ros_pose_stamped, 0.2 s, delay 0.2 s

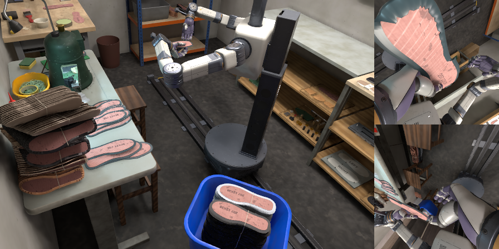R 522 -113 920, -38 92 2, 12 7 -99, 47, tips 15 15 124, 21 77 125, 5 77 125, -12 78 122, -27 80 109. L 443 57 920, -38 -92 6, -9 9 99, 0, tips 15 -35 124, 22 -50 125, 4 -51 124, -12 -46 121, -28 -49 109. Base. Camera -275 1541 1706, 31 -69 -65, -89 -45 6
right_pose: {position: {x: 0.5220, y: -0.1125, z: 0.9204}, orientation: {x: -0.676, y: -0.184, z: 0.091, w: 0.708}}
right_gripper: {position: 0.0470}
right_thumb: {thumb_x: 0.0150, thumb_y: 0.0154, thumb_z: 0.1241}
right_index: {index_x: 0.0208, index_y: 0.0773, index_z: 0.1252}
right_middle: {middle_x: 0.0045, middle_y: 0.0773, middle_z: 0.1251}
right_ring: {ring_x: -0.0123, ring_y: 0.0785, ring_z: 0.1218}
right_little: {little_x: -0.0272, little_y: 0.0803, little_z: 0.1092}
left_pose: {position: {x: 0.4434, y: 0.0565, z: 0.9199}, orientation: {x: 0.666, y: -0.170, z: -0.098, w: 0.720}}
left_gripper: {position: 0.0004}
left_thumb: {thumb_x: 0.0154, thumb_y: -0.0349, thumb_z: 0.1243}
left_index: {index_x: 0.0216, index_y: -0.0496, index_z: 0.1255}
left_middle: {middle_x: 0.0042, middle_y: -0.0510, middle_z: 0.1237}
left_ring: {ring_x: -0.0122, ring_y: -0.0459, ring_z: 0.1211}
left_little: {little_x: -0.0276, little_y: -0.0491, little_z: 0.1091}
base: {forward: 0.0000, left: 0.0000, turn_left: 0.000}

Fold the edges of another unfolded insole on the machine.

right_pose: {position: {x: 0.5530, y: -0.1262, z: 0.9204}, orientation: {x: -0.659, y: -0.245, z: 0.152, w: 0.695}}
right_gripper: {position: 0.0472}
right_thumb: {thumb_x: 0.0150, thumb_y: 0.0152, thumb_z: 0.1240}
right_index: {index_x: 0.0208, index_y: 0.0774, index_z: 0.1252}
right_middle: {middle_x: 0.0046, middle_y: 0.0775, middle_z: 0.1251}
right_ring: {ring_x: -0.0127, ring_y: 0.0778, ring_z: 0.1213}
right_little: {little_x: -0.0271, little_y: 0.0804, little_z: 0.1091}
left_pose: {position: {x: 0.4239, y: 0.0240, z: 0.9186}, orientation: {x: 0.640, y: -0.237, z: -0.175, w: 0.709}}
left_gripper: {position: 0.0002}
left_thumb: {thumb_x: 0.0118, thumb_y: -0.0471, thumb_z: 0.1202}
left_index: {index_x: 0.0203, index_y: -0.0402, index_z: 0.1219}
left_middle: {middle_x: 0.0042, middle_y: -0.0513, middle_z: 0.1240}
left_ring: {ring_x: -0.0113, ring_y: -0.0424, ring_z: 0.1193}
left_little: {little_x: -0.0270, little_y: -0.0489, little_z: 0.1089}
